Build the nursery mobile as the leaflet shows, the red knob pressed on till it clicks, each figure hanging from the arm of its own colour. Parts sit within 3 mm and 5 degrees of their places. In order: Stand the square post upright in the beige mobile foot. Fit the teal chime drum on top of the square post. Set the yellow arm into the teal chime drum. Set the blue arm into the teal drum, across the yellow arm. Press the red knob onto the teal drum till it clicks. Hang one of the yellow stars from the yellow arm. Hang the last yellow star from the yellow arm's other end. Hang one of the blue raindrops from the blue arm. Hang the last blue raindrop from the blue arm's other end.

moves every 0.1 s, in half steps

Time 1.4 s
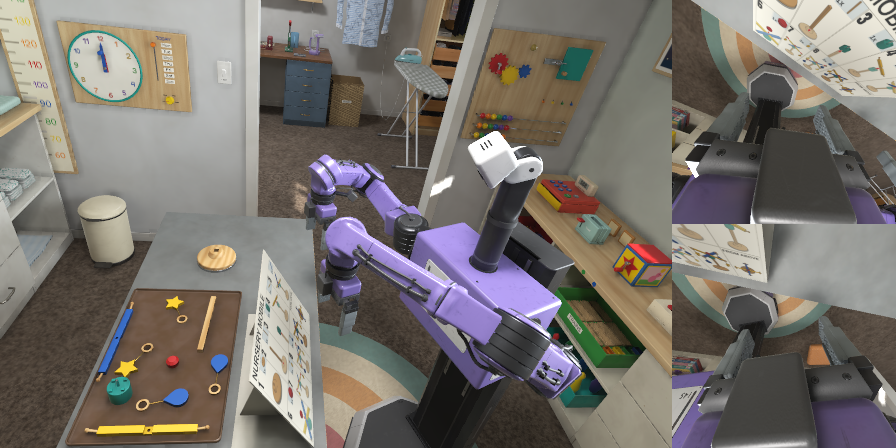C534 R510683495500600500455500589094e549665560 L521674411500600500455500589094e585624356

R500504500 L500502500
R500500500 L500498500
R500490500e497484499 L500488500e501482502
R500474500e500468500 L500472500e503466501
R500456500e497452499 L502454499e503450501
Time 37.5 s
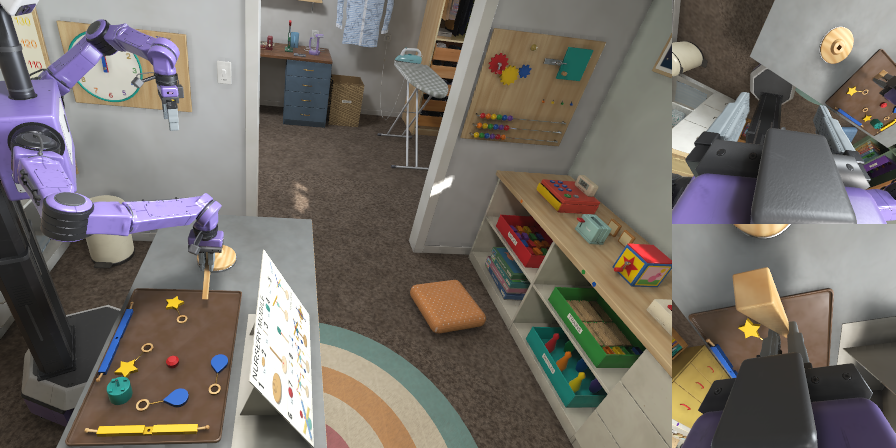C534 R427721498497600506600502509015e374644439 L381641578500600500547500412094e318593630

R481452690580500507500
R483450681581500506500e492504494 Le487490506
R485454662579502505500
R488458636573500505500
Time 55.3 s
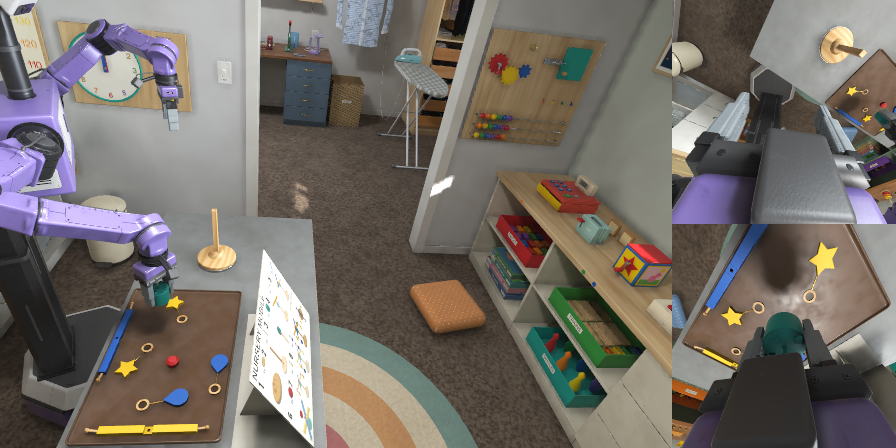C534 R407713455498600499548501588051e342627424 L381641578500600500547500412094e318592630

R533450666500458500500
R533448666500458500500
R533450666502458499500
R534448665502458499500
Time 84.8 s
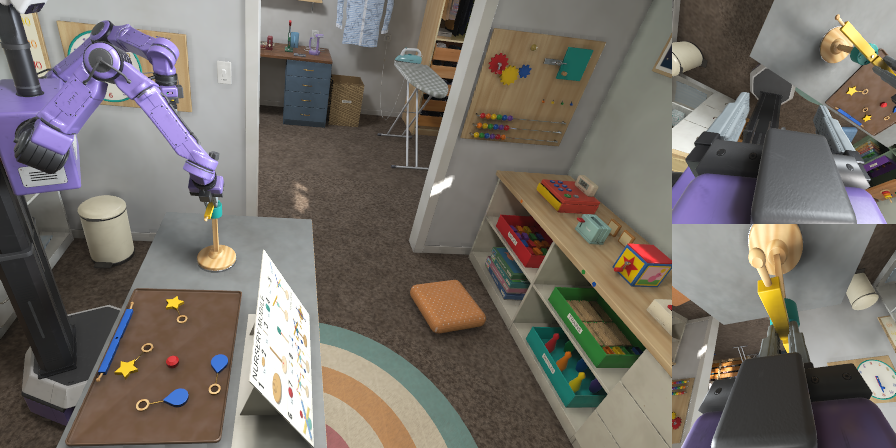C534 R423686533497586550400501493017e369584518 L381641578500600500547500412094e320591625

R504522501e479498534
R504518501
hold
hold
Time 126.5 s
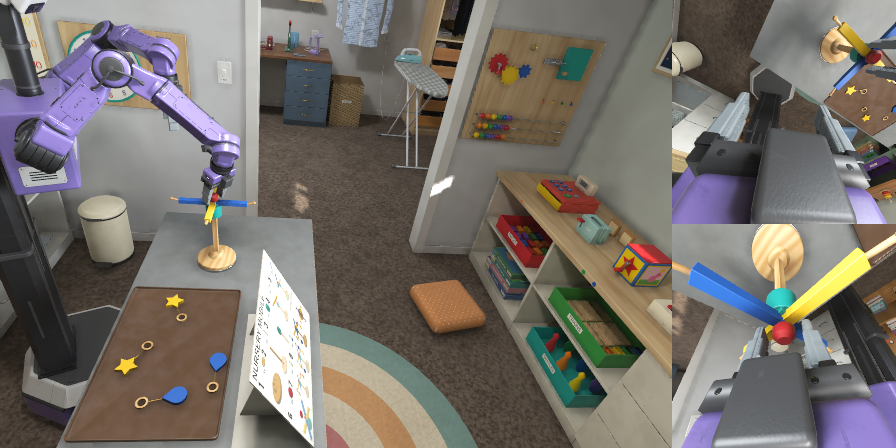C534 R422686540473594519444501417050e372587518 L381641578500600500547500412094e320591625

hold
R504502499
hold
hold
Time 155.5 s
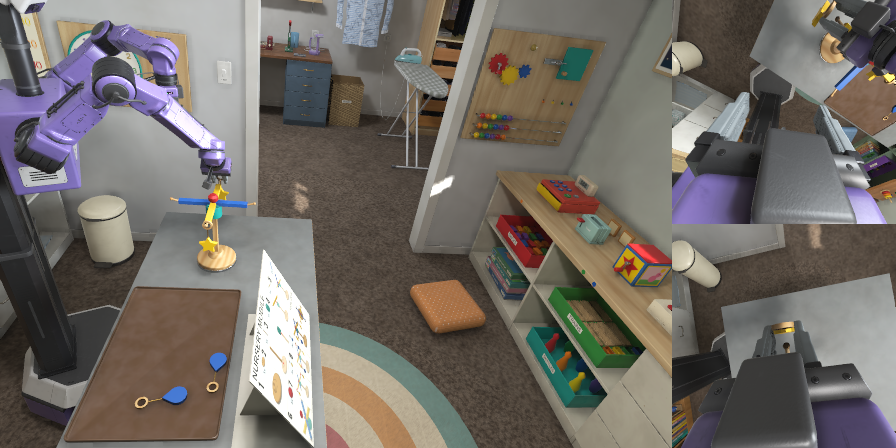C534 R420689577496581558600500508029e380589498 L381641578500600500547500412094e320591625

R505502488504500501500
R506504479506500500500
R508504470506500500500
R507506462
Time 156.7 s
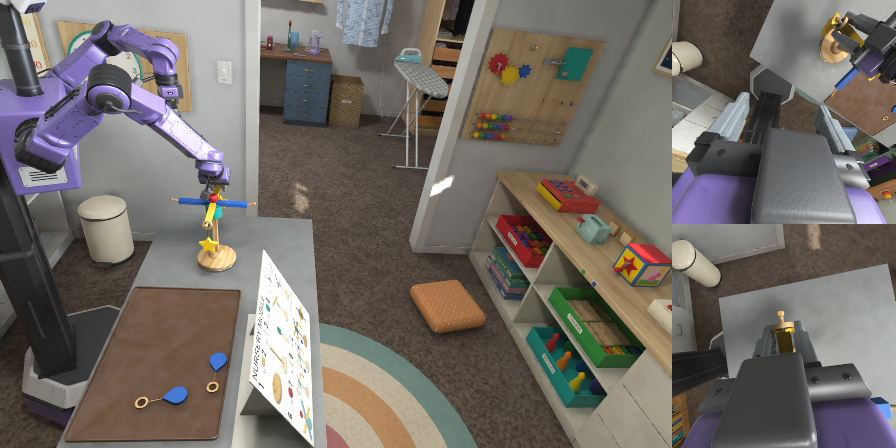C534 R420692567496579561600499508029e382591488 L381641578500600500547500412094e320591625

R502514506
hold
hold
hold
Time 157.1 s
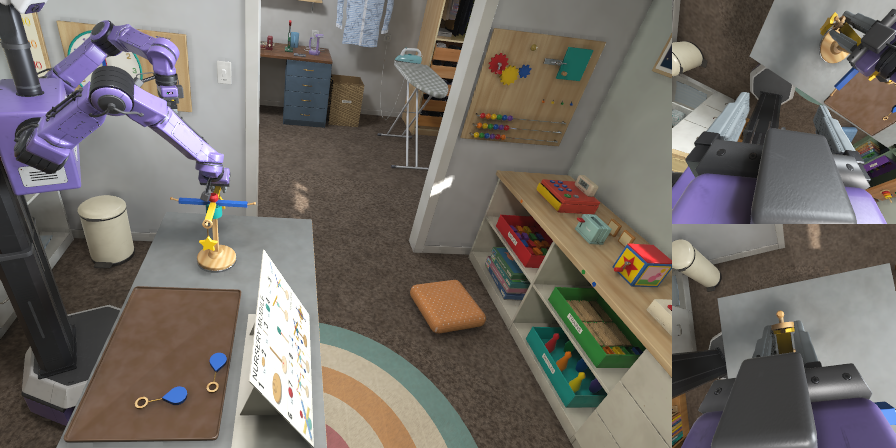C534 R420693568496579561600499508029e383592488 L381641578500600500547500412094e320591625

hold
R504502499501500502517
hold
hold
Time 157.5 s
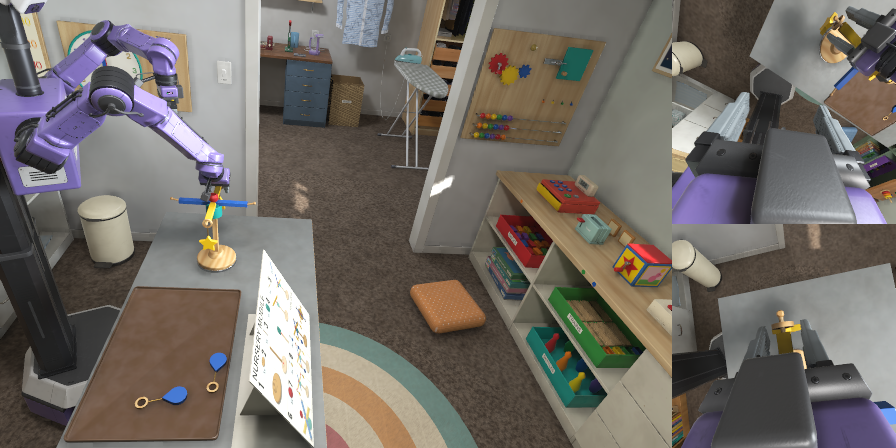C534 R420693568495579561600500508046e383592488 L381641578500600500547500412094e320591625

hold
hold
hold
hold
R503494495
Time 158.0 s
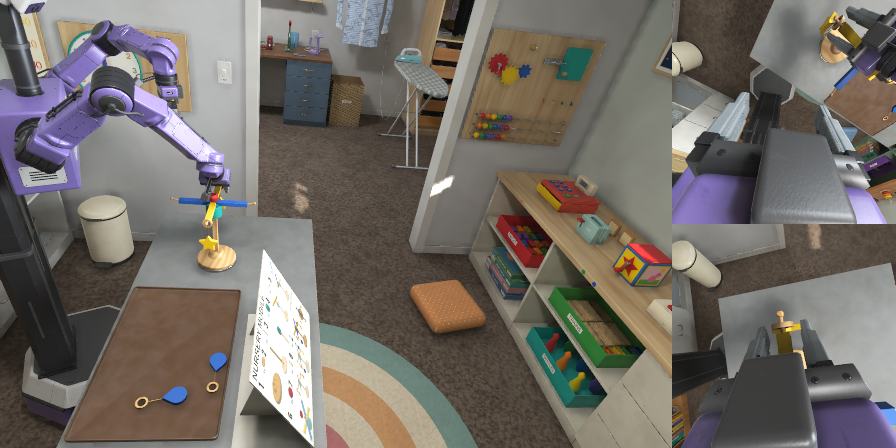C534 R420693568495579561600500508046e383593488 L381641578500600500547500412094e320591625

R503486491
R503470482
R503454476501504502500
R504438465500516508500e443442513
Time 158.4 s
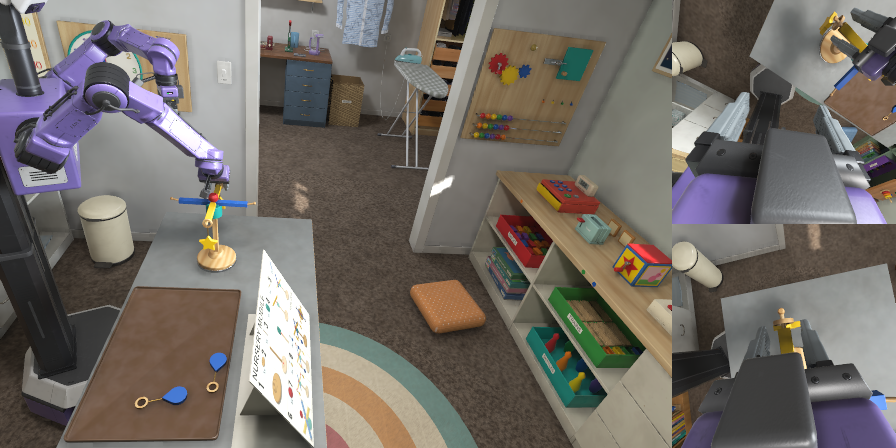C534 R420688566496579561600500507046e381590487 L381641578500600500547500412094e320591625

R504428453498534515500
R502424439500558527500
R502428424501580535500
R499436410502592541500
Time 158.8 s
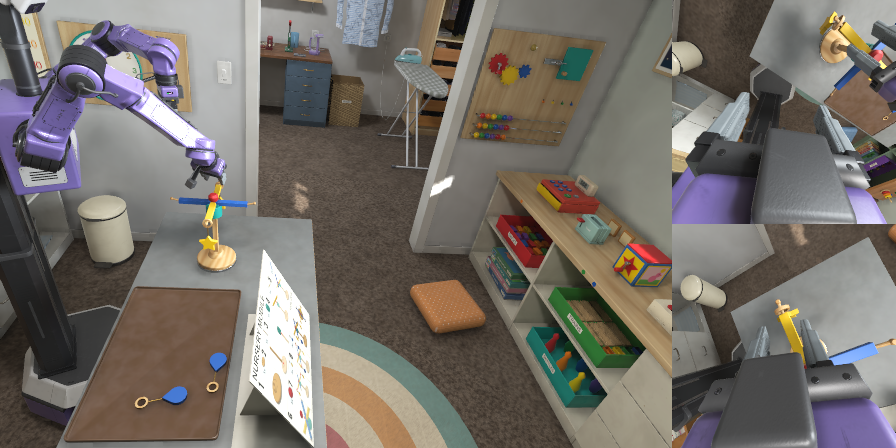C534 R420677557504579561596514477046e370581484 L381641578500600500547500412094e320591625

R500446399505596542500e388432510
R497460396507590542500e386434546
R497472394507584537500e386440605
R495478384511580536500e392450645
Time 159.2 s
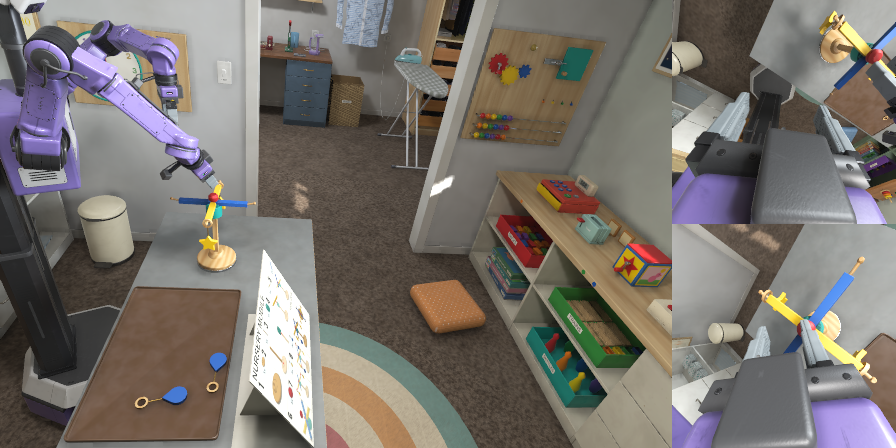C534 R419670541516579559570534437046e356573484 L381641577500600500547500412094e320591625

R498480373514582533500e403466647
R497482356519586534500e421482623
R496488340523590535500e442494602
R493496328526590536500e469504589
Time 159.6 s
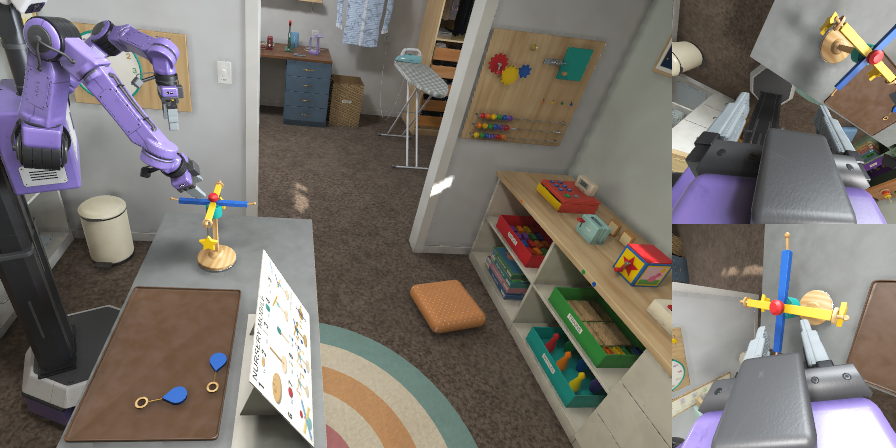C534 R417667519528577557529550418046e348569501 L380641578500600500547500412094e320591625

R493502322530588535500e495512579
R491508323531586532500e522520564
R492514325533582532500e540522540
R490522327532580530500e541516498
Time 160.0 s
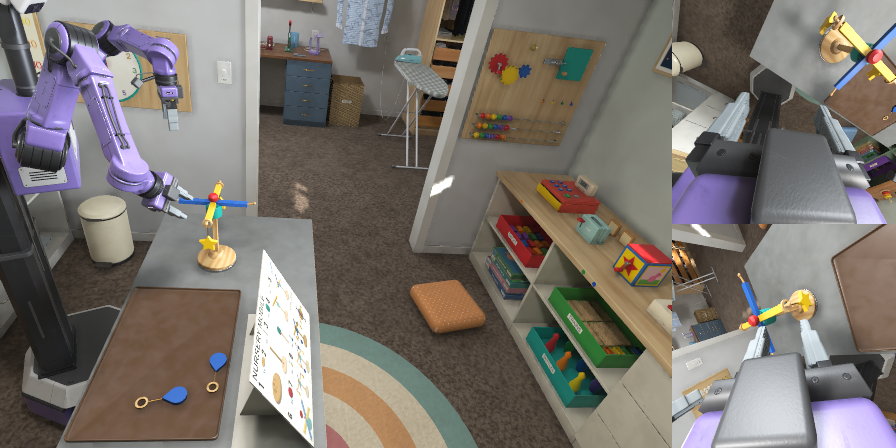C534 R415668492540574554482564426046e355573505 L381641578500600500547500412094e320591625

R492528325534578529500e533510458
R491536323538576528500e527508431
R489544323540576527500e533518425
R487552324542576527500e531524417
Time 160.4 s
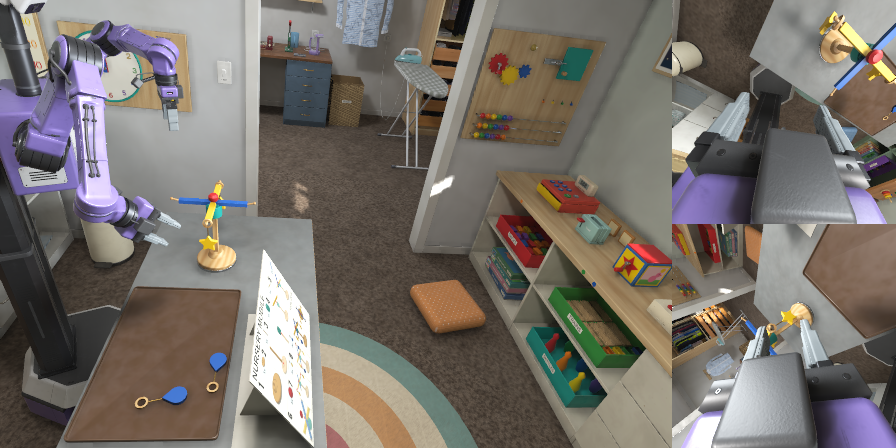C534 R412673466551570550447571454046e365577490 L381641578500600500547500412094e320591625

R488558328544574526500e522528407
R490568333546574526500e520540402
R491574337548574525500e517550400
R491584344551574524500e514562397
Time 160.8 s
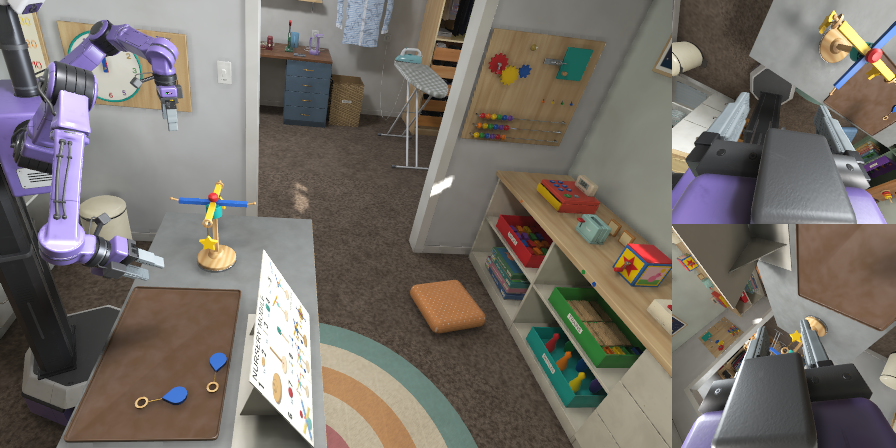C534 R410682440561565545428569497046e371586470 L380641577500600500547500412094e319591626

R491594348553572523500e512574398
R492604358555572523500e503586394
R490614367557570520500e502602399
R493622383560570519500e491614398
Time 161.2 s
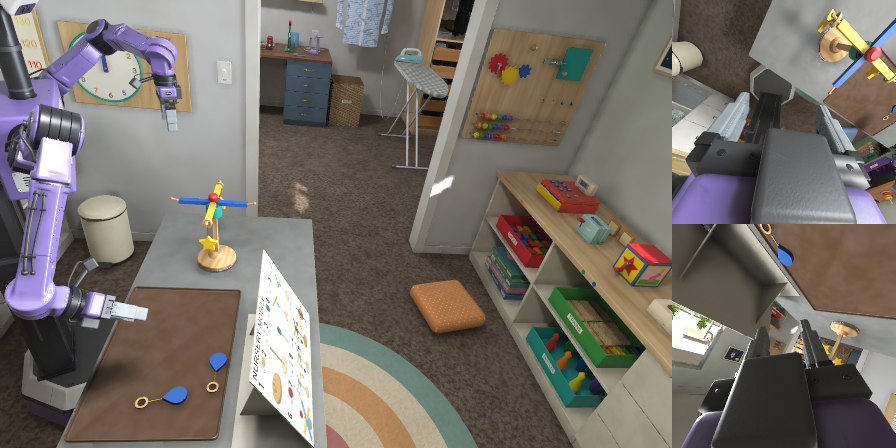C534 R408698416570559540428554544046e373600453 L380641575500600501547500412094e318592628

R493630397562570518500e484630400
R496638413564568516500e467642401
R497648423564566516500e454652407
R498652432562560512500e450650426
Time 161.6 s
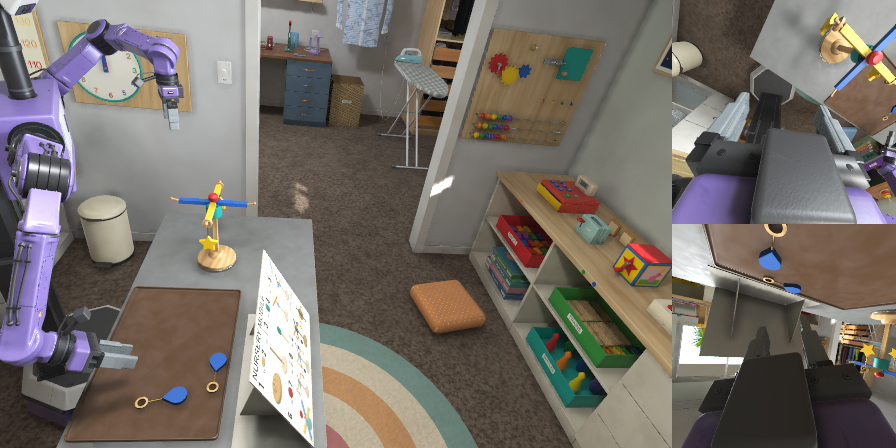C534 R407718403578553533447527580046e370620438 L381641579500600499547499412094e318592631

R498648440558554511500
R500624452547544509500
R500594466535532506500
R501558483
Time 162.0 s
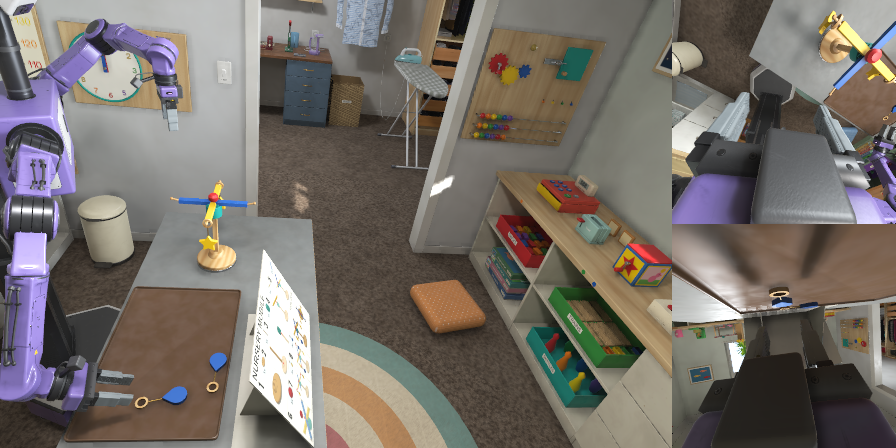C534 R407736395583549529466502594046e362639430 L381641577500600500547500412094e318592630

R501528496509510501500
hold
hold
R502506499
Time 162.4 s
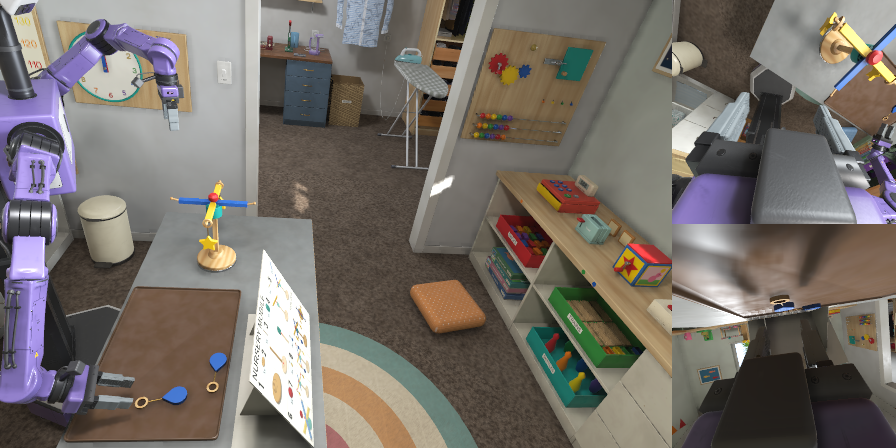C534 R407737395583548527469500595046e361643430 L381641578500600500547500412094e318592630

hold
hold
hold
hold
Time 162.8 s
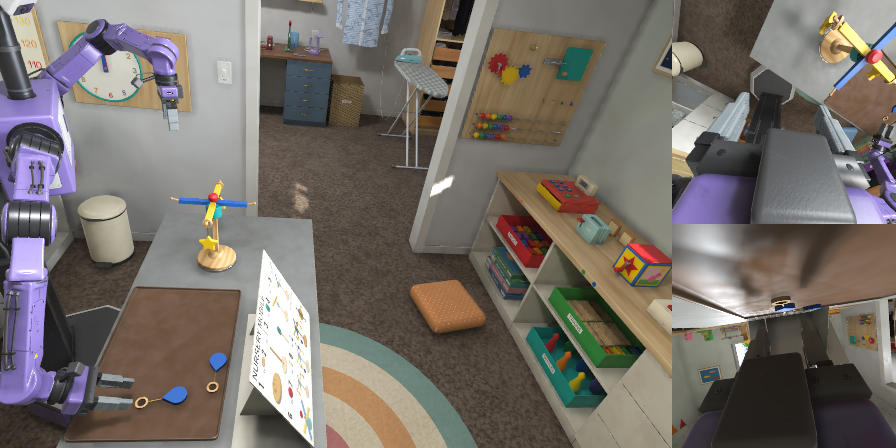C534 R407738395583548527469500595046e361643430 L381641578500600500547500412094e318592630

R508510504
R512520505
R521536508
R528546510
